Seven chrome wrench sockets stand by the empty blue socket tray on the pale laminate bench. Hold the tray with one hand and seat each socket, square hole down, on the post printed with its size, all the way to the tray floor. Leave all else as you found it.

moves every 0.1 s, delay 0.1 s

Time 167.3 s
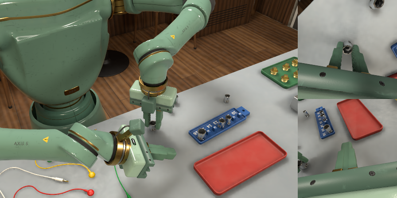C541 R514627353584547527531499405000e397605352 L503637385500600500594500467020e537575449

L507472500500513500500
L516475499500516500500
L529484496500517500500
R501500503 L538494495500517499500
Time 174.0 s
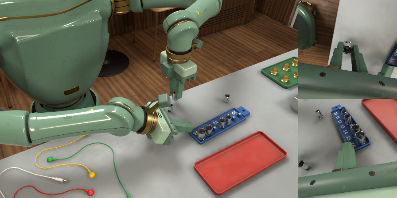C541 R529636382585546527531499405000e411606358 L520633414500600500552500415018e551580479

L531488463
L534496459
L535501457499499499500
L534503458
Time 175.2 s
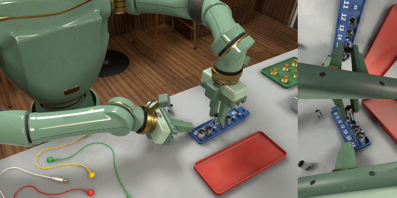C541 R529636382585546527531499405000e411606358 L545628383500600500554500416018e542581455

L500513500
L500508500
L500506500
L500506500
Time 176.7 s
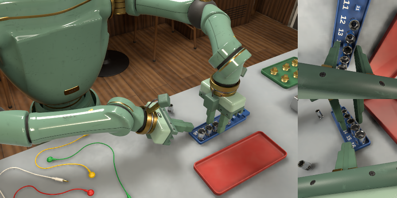C541 R529636382585546527531499405000e411606358 L545637383500600500555500417031e542586456

L500492501
L500478502
L505469512500497500500
L513471528500493500500
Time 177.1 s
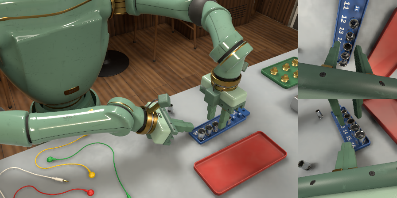C541 R529636382585546527531499405000e411606358 L545631384500600500555500417031e542584456

L520478542500490500500
L523484549501489500500
L521488546501490501500
L517491538501491501500
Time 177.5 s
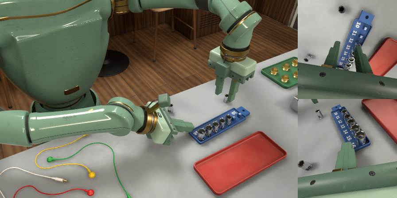C541 R529636382585546527531499405000e411606358 L554622401500600500567499426031e548578471

L511495524501494500500
L505498511
hold
hold
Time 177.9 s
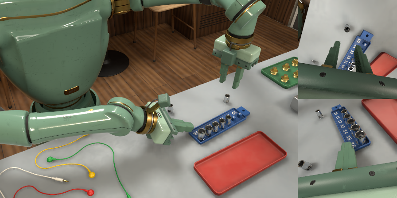C541 R529636382585546527531499405000e411606358 L557620410500600500572500430031e551577481

hold
L502511505
L505523509500501500500
L507529510500502500500
L506530509500502500500
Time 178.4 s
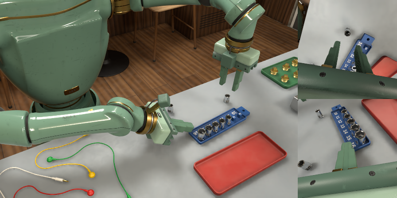C541 R529636382585546527531499405000e411606358 L558625412500600500571500430031e551580483

L503527506
L502521503500501500500e501507504
L500511500
hold
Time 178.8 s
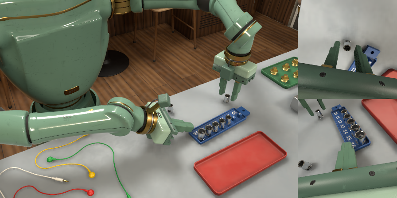C541 R529636382585546527531499405000e411606358 L560636414500600500570500428031e552585486

L499500500
L500500500499500500469
hold
hold
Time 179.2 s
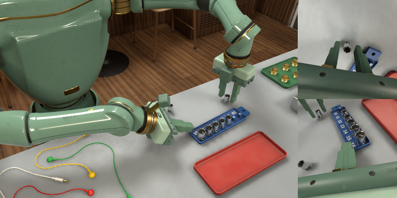C541 R529636382585546527531499405000e411606358 L560637414500600500569500428017e552585486

hold
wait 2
L500488501500502500500
L500477499500504500500
L500472488501507500500
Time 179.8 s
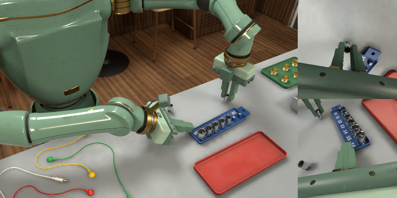C541 R529636382585546527531499405000e411606358 L560636414500600500569500427015e552585487

L500475475501508500500
L500485463500508500500
L500498459500508500500
L501505464500506499500
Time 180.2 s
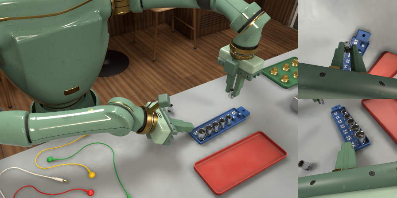C541 R528636382585546527531499405000e411606358 L560626405499600500560501420015e550580476

L501507475499504499500
L500505488
L500502496
hold
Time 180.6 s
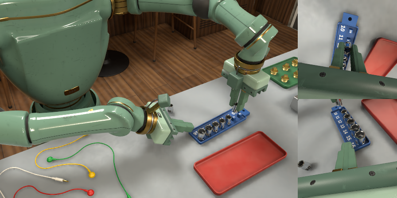C541 R529636382585546527531499405000e411606358 L560628394500600500555501416015e546582464

hold
L500507500
L500513500
L500513500
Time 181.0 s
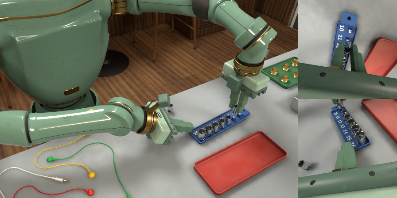C541 R529636382585546527531499405000e411606358 L560630393500600500555500416015e546583464

L500508500
L500506500500501500500
L500506500
L500508500
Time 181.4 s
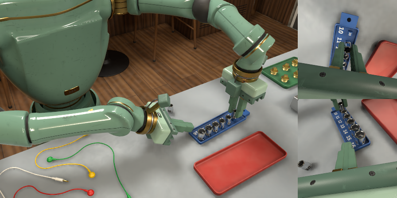C541 R529636382585546527531499405000e411606358 L560634393500600500554500416015e546585464

L500508500
L500505500
hold
hold
L500502501500500500514
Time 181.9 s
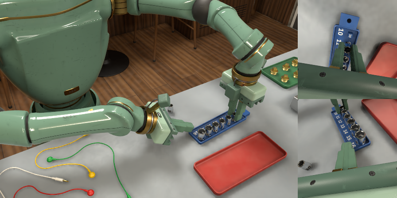C541 R529636382585546527531499405000e411606358 L560636393500600500554500416015e546587464

hold
hold
hold
L499492500
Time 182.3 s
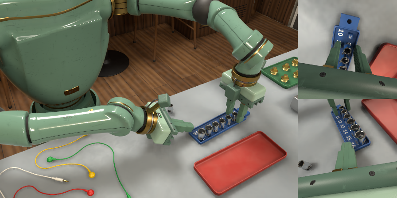C541 R529636382585546527531499405000e411606358 L560637393500600500554500416029e546587464

L499480499
L490473501
L473473503
L459479505
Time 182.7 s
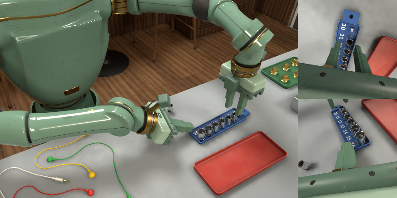C541 R529636382585546527531499405000e411606358 L557629393500600500554500416029e546583464

L452487506500501500500
L449492507
L448493507
L447494507501501501500
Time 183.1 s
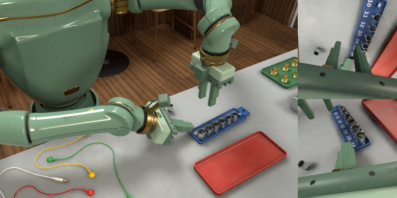C541 R529636382585546527531499405000e411606358 L537623396501600499554499416029e547578468

L447494507
L453494506
L463496505
L476497503
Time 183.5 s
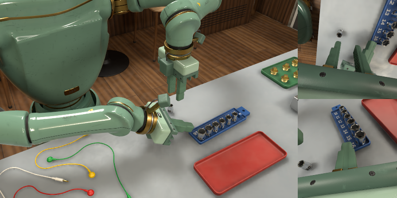C541 R529636382585546527531499405000e411606358 L516621399501600500553499415029e546573465

L490499502
hold
hold
L499499500500501500500
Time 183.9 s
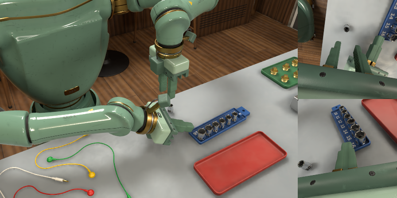C541 R529636382585546527531499405000e411606358 L512620400500600500553500415029e545572464

L501505502
L505516506
L509526509
L509530509500501500500
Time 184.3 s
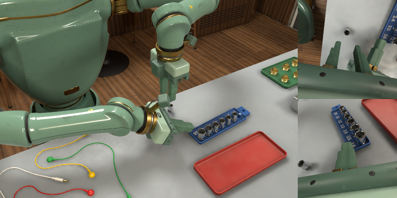C541 R528636382585546527531499405000e411606358 L514625401500600500552500415029e546574465

L507528507
L503524504
L501517502
hold
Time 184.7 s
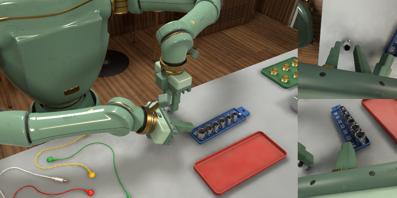C541 R529636382585546527531499405000e411606358 L516636404500600500551500414029e548582469

L500501500
L500500500500500500471
hold
hold
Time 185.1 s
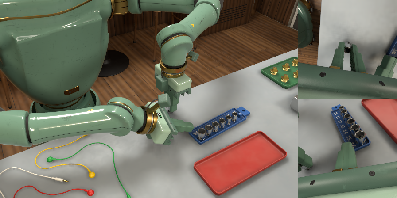C541 R529636382585546527531499405000e411606358 L516637404500600500551500414014e548583469

hold
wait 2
L500486500
L503473500
L518471498500499500500
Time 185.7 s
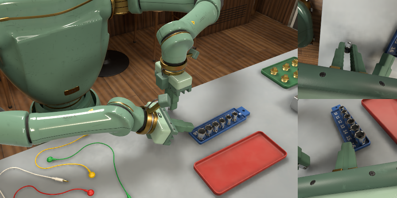C541 R529636382585546527531499405000e411606358 L516633403500600500551500414014e548582469

L535477495
L547487494500499500500
L552495493
L554500493500499500500
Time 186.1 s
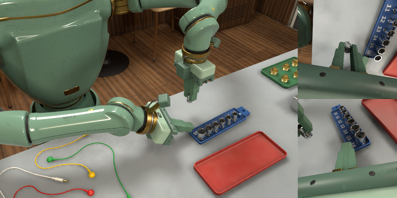C541 R529636382585546527531499405000e411606358 L532625401500600500552500415014e548578471

L554501493
L554502493499499499500
L552503493
L543506494500499499500
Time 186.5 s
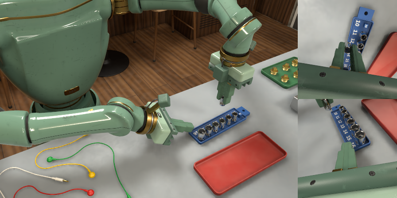C541 R529636382585546527531499405000e411606358 L555626398499600500554501416014e548580470

L530508496
L515505498
L505502499
hold
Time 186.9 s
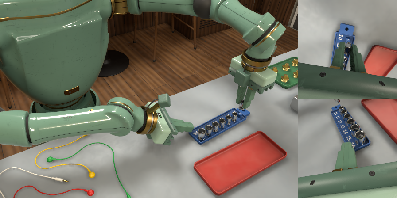C541 R529636382585546527531499405000e411606358 L566628397499600500554501416014e547583466

L500500500
L500502500
L500507500
L499512500
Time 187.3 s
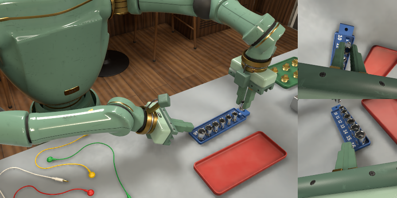C541 R529636382585546527531499405000e411606358 L566629396500600500554500416014e547583466

L499512500
L500508500
L500506500
L500506500
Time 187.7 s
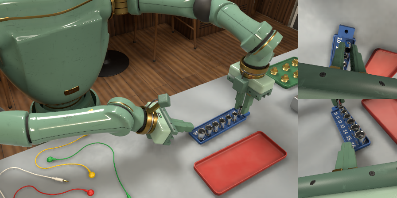C541 R529636382585546527531499405000e411606358 L566633396500600500554500416014e547585466

L500508500
L500509500
hold
hold
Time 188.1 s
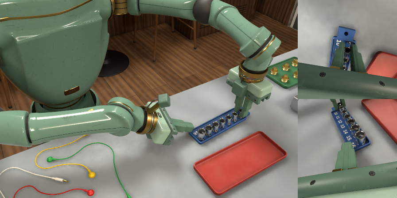C541 R529636382585546527531499405000e411606358 L566637396500600500554500416014e547587466

hold
L500501500500500500513
hold
hold
hold
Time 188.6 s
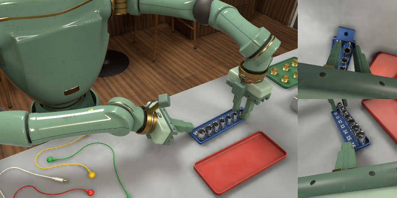C541 R529636382585546527531499405000e411606358 L566637396500600500554500416027e547587466

R499495500 L499492501
R498481500 L499479501
R490465497500500501540 L496468508
R477457493500500500540 L491462521
